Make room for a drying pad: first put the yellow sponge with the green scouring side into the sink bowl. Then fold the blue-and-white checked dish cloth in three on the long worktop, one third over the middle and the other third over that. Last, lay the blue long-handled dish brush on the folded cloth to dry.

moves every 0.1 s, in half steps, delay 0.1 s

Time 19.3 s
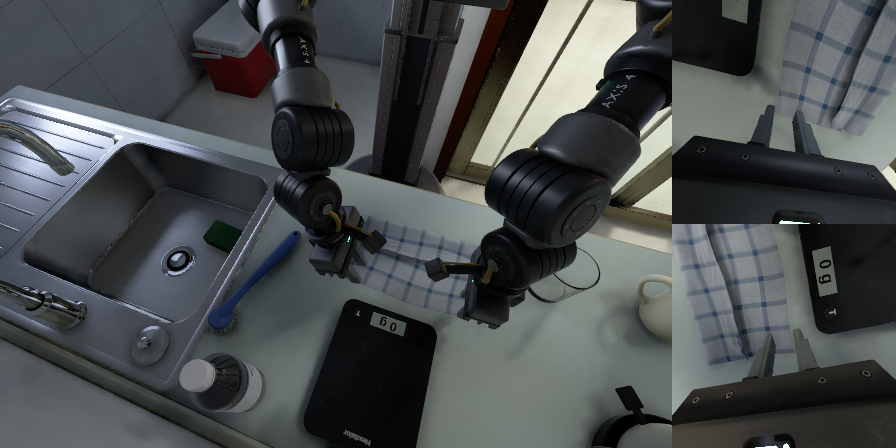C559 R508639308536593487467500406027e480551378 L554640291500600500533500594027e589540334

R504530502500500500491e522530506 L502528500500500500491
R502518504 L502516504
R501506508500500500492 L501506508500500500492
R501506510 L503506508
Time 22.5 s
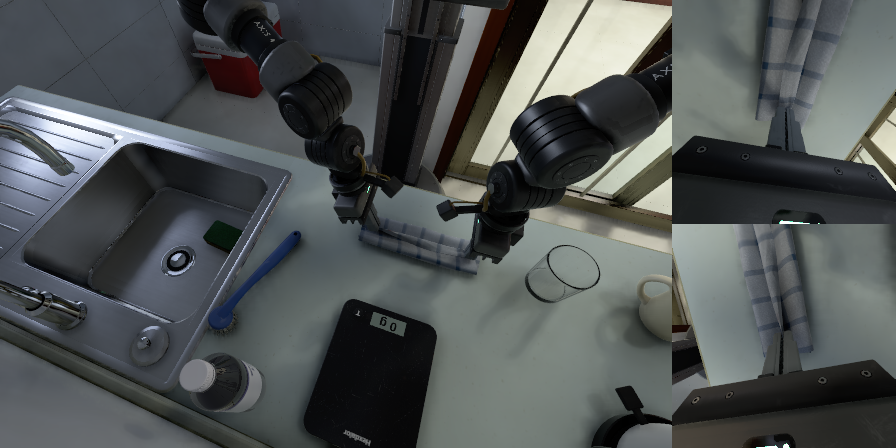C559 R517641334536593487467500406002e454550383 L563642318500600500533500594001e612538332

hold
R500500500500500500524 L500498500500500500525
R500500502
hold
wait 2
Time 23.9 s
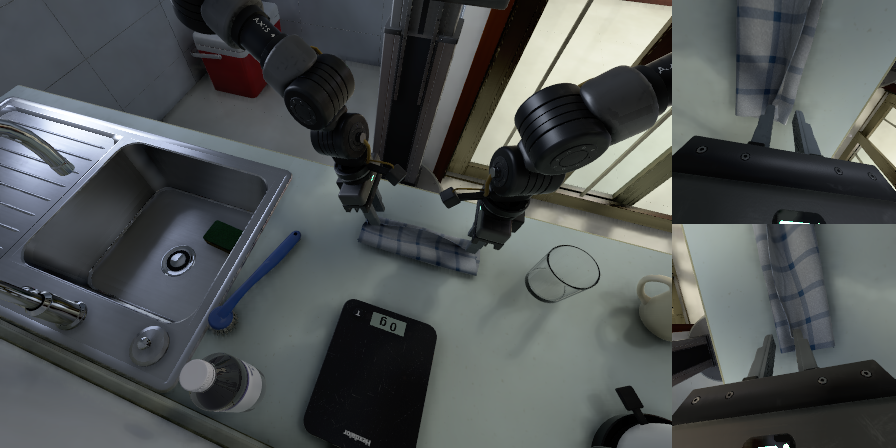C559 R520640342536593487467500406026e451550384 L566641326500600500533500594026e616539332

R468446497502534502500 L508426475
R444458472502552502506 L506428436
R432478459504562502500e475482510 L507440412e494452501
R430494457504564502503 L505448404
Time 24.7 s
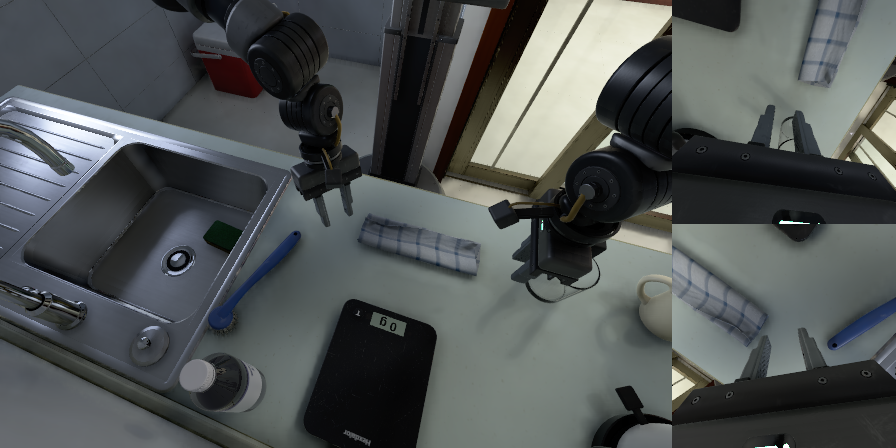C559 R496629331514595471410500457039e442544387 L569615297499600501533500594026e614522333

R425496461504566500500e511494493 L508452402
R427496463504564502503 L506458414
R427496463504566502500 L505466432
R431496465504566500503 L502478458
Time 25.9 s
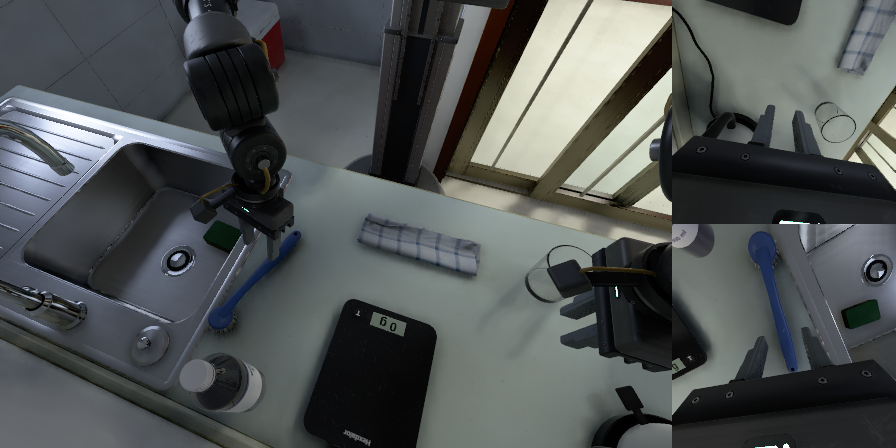C559 R463627315485597479418500557049e452544383 L571603273500600500533500594026e588524334

hold
hold
hold
R502520498500500500496
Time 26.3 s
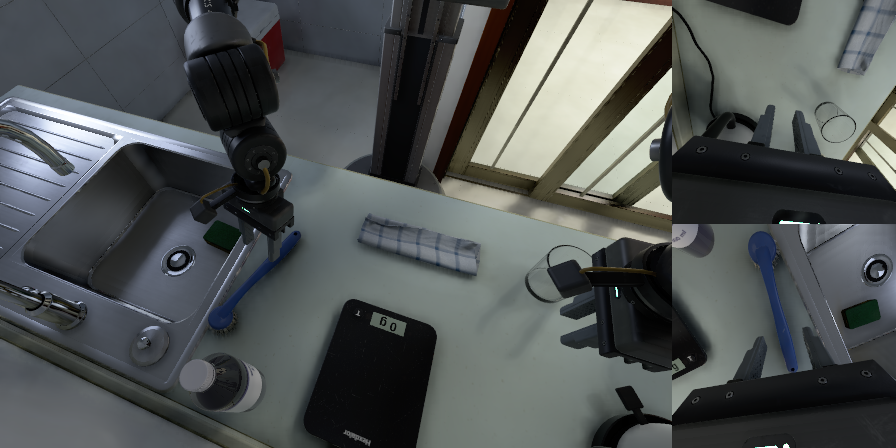C559 R463627314485597479418500557051e452544383 L571603273500600500533500594026e588524334

R504540496500498500493
R506558497
R504564496
R504554498
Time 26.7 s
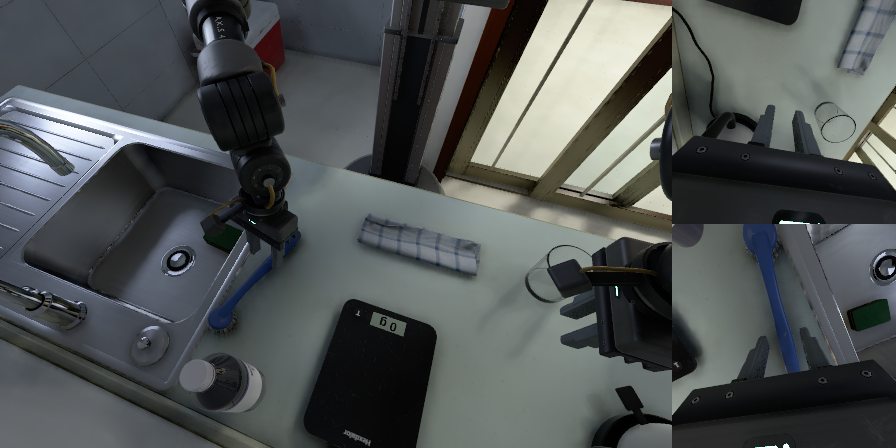C559 R464637314486597479417500556044e455549383 L571603273500600500533500594026e588523334

R500534500
R500516502
R500506502
hold
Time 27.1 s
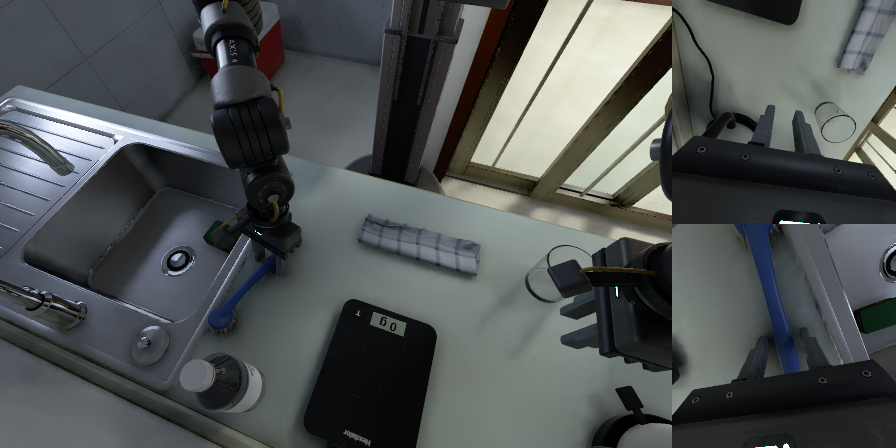C559 R464643314485597479417500556044e458555383 L571603273500600500533500594026e588523334

R500500500500500500460
R500500500500500500460
R500500500500500500460
R500500500500500500469
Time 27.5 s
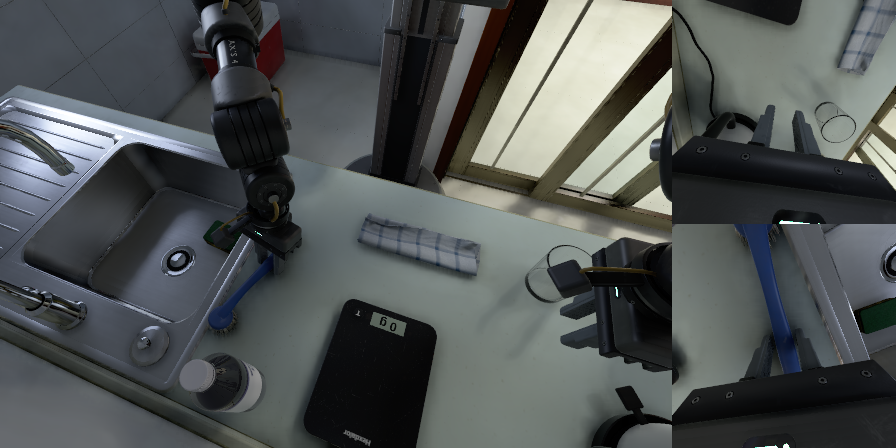C559 R464644314485597479417500556025e458555383 L571603273500600500533500594026e588524334

hold
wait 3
R500472500e488476499
R506444503500494500500e474458499
R531432507500476500500e470452501
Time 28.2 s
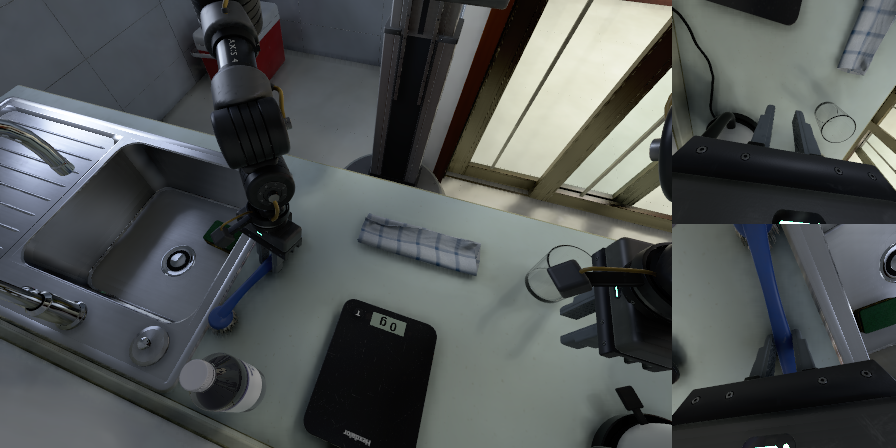C559 R465642314485597479417500556023e458553382 L571603273500600500533500594026e588524334

R559436512500456500500e476454500
R577456516500442500500
R583480516500436500500
R587492515500434500500
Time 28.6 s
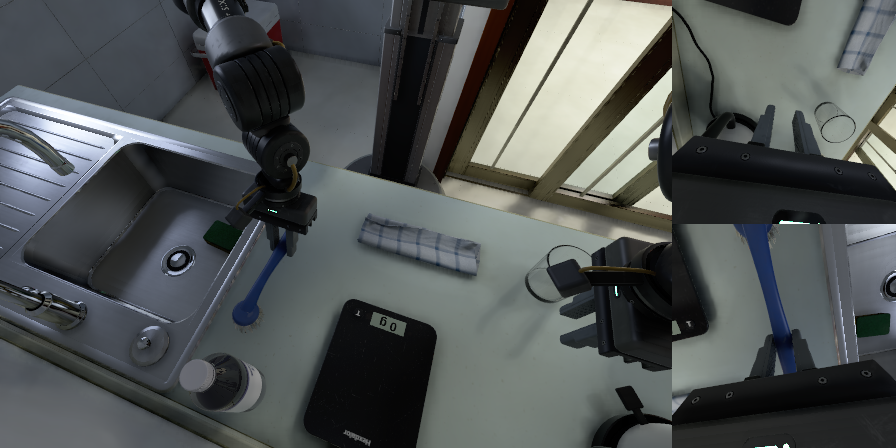C559 R475629316492597475404500530023e452544383 L571603274500600500533500594026e588524334

R587496517500434498500
R587500519500434498500
R587502519500436500500e527490491
R589504519500436500500e535490489
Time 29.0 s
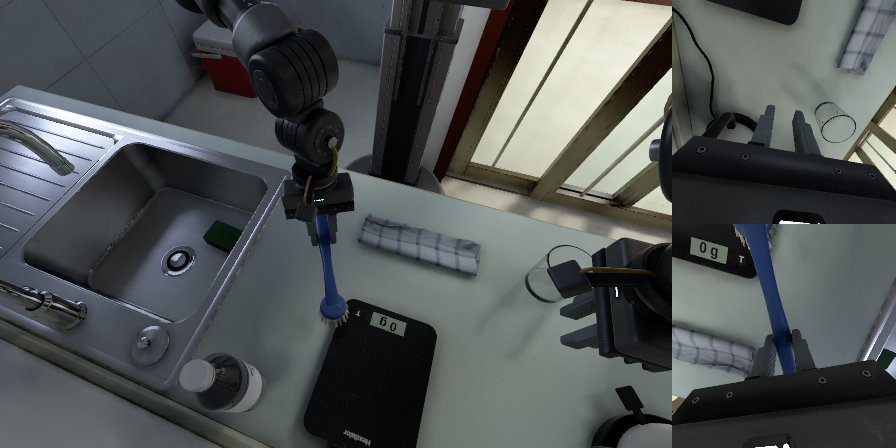C559 R494628319505597475402500480023e454543382 L571603273500600500533500594026e588524334

R589506519500434500500e539492490
R586510520500434500500
R586512520500434500500
R584512520500436498500
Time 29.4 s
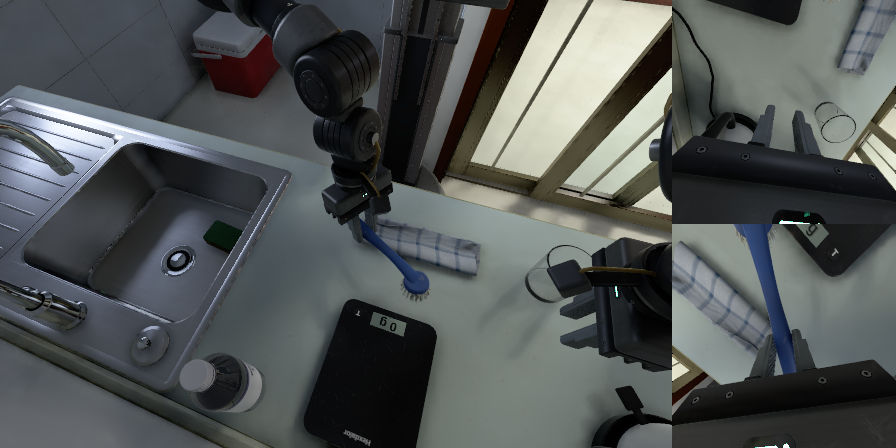C559 R514630324516597480424500435023e463541379 L571603273500600500533500594026e588524334

R580514520500440500500
R567510517498450500500
R545506512498466500500
R522502506500482498500
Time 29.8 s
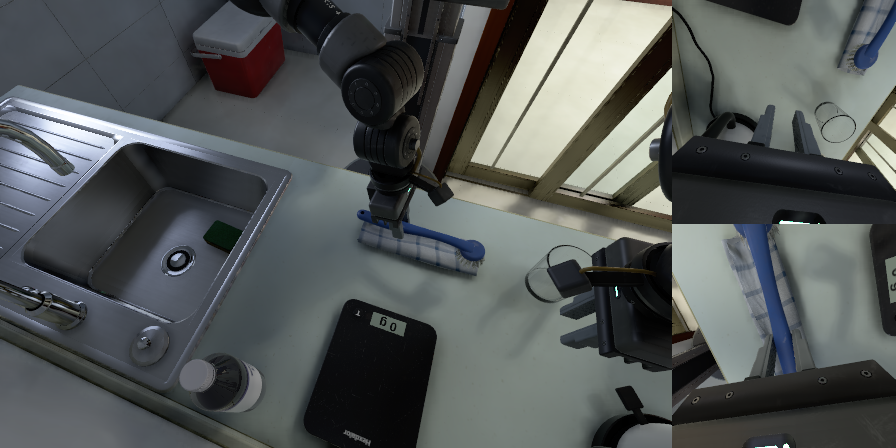C559 R529633327523597489456500410023e476542377 L571603273500600500533500594026e588524334

R506500503
hold
hold
R500520498
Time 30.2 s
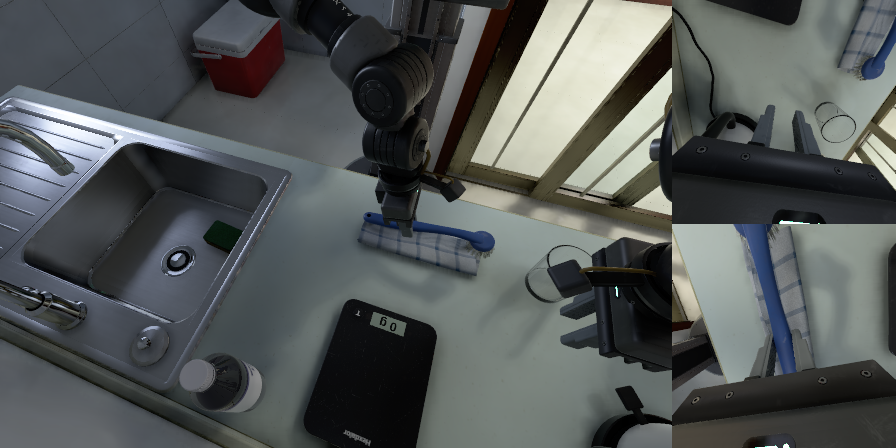C559 R533633328525597492467500406023e478542377 L571603273500600500533500594026e588524334

R498542498
R498544498500498500500
R498534500500498502523
R500520500
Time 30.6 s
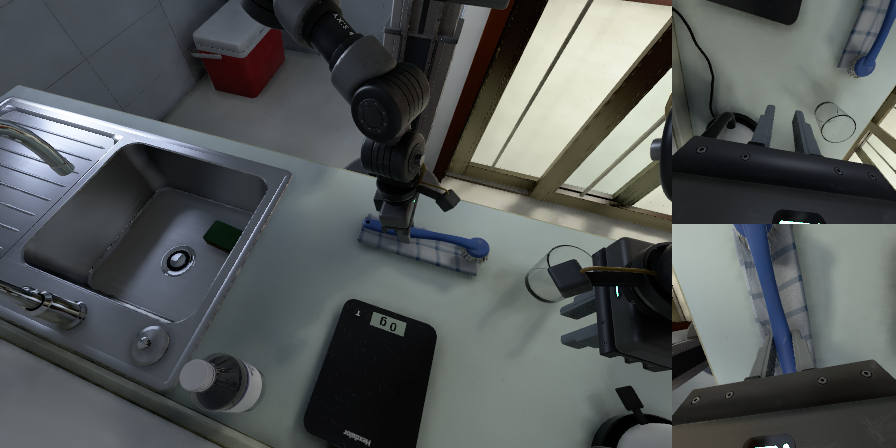C559 R533640328525597492468501405023e480547377 L571603273500600500533500594026e588524334

hold
R500500500
hold
hold
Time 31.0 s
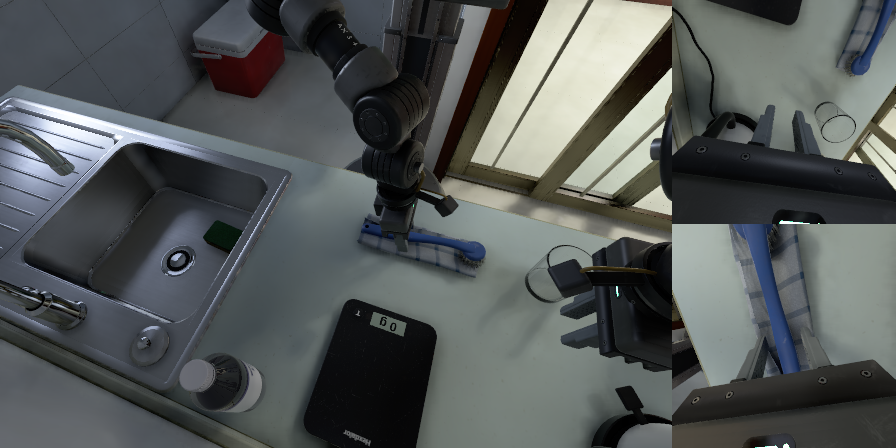C559 R533643328524597492468500405046e482549378 L571603273500600500533500594026e588524334

hold
hold
R500474500
R500446502e484458494
R499422506e476440496
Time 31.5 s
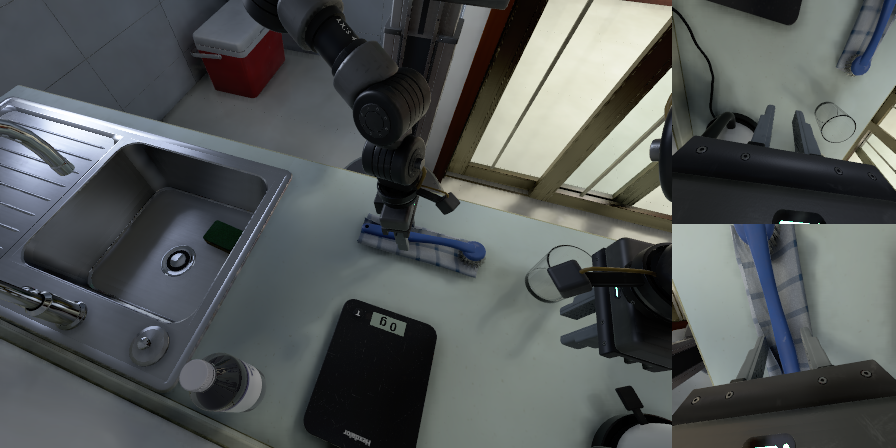C559 R533639328524597492468500405046e481547377 L571603273500600500533500594026e588524334

R501410512e470434497
R504406522e468432501 Le502496500
R505410533
R505428529
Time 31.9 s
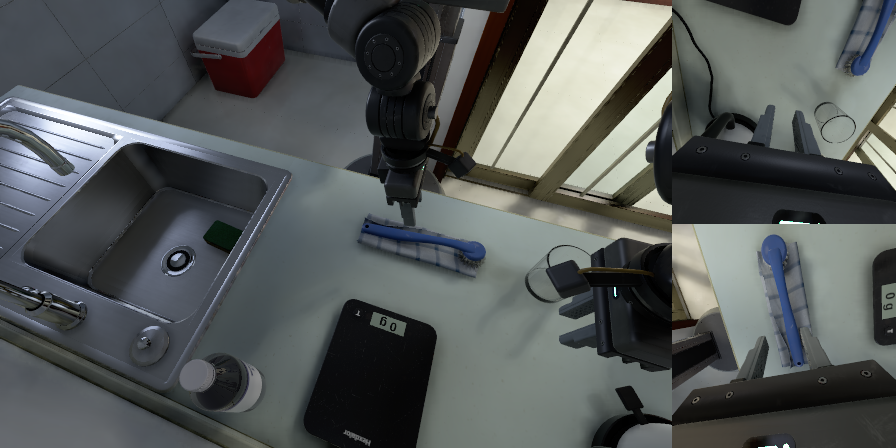C559 R534619331524597491468500405046e475533377 L571603273500600500533500594026e588524334

R504456524
R501476510
R500494502
hold
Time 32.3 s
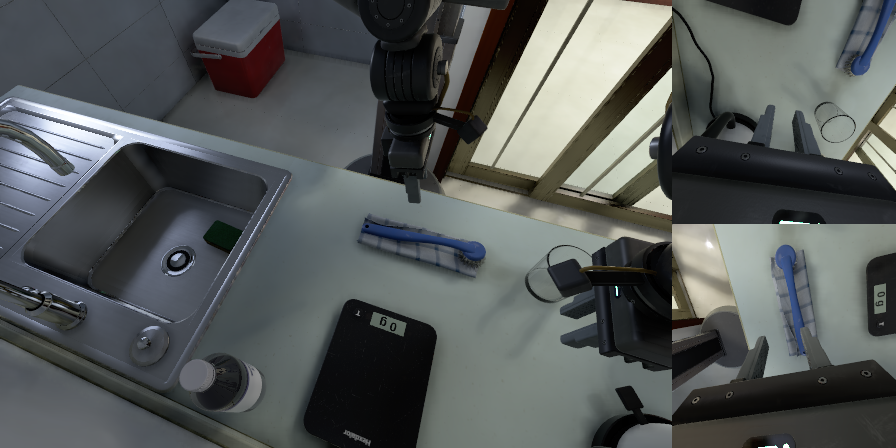C559 R534611335524597492468500405046e471526378 L571603273500600500533500594026e589523334

hold
hold
hold
hold
hold
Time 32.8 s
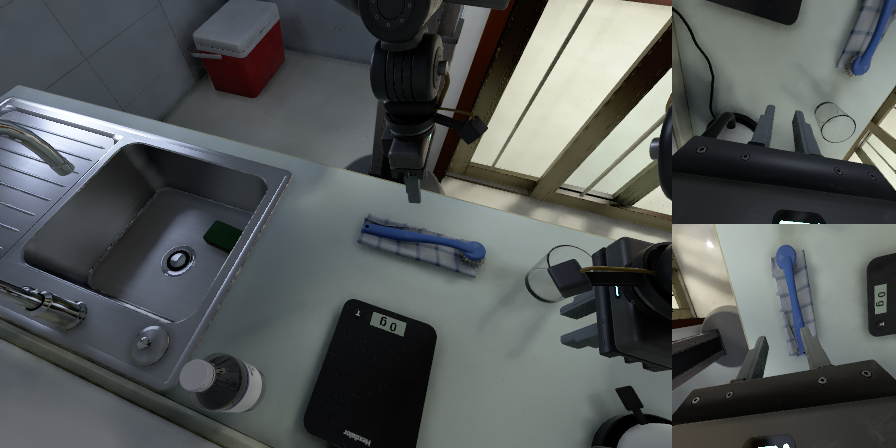C559 R534611335524597492468500405046e471526378 L571603273500600500533500594026e589523334

hold
hold
hold
hold
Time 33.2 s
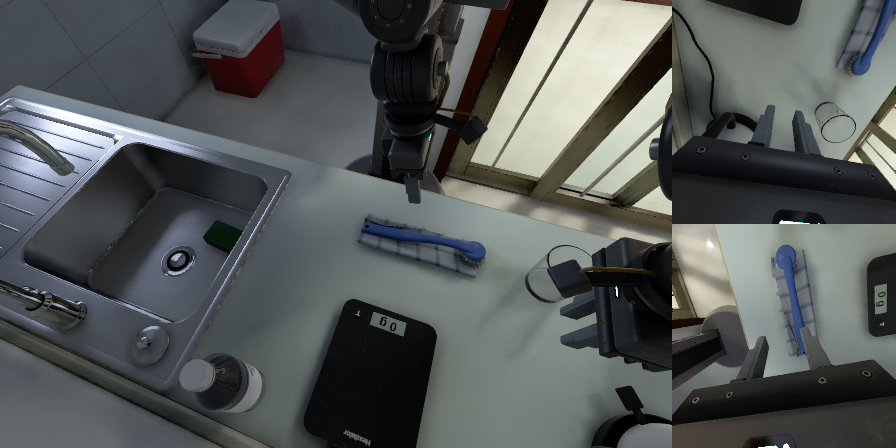C559 R534611335524597492468500405046e471526378 L571603273500600500533500594026e589523334

hold
hold
hold
hold
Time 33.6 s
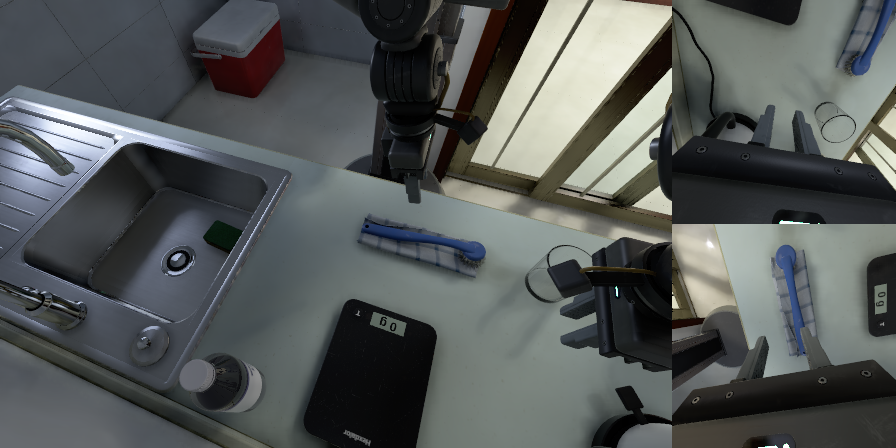C559 R534611335524597492468500405046e471526378 L571603273500600500533500594026e589523334

done
